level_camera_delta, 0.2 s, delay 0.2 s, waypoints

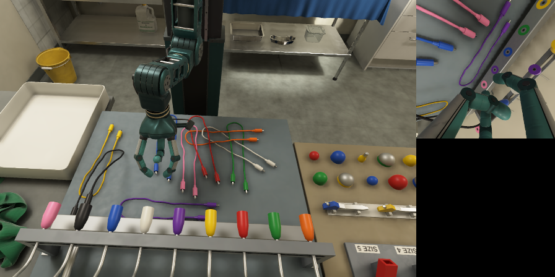R -117 554 318, -1 75 -67, 0 -67 -75, 35, tips 0 30 107, 21 12 152, -21 12 152. Base. Camera 1526, 2 79 61, 100 -3 0

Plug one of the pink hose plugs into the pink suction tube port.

R538525517507498499499t500500499i500500500m500500500 B501500501
